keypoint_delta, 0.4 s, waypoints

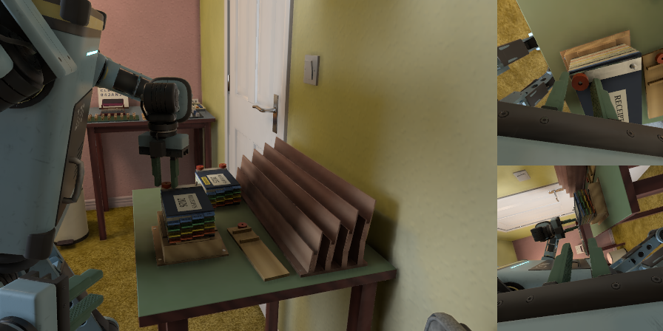R -199 310 416, 19 16 97, -3 99 -16, 24. L -200 335 880, 0 100 0, 97 -1 -22, 33. Base. Camera 470, 1 31 95, 100 -2 0

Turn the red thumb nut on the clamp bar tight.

R500500500500500500500500500 L500500500482500505519500497 B500500500
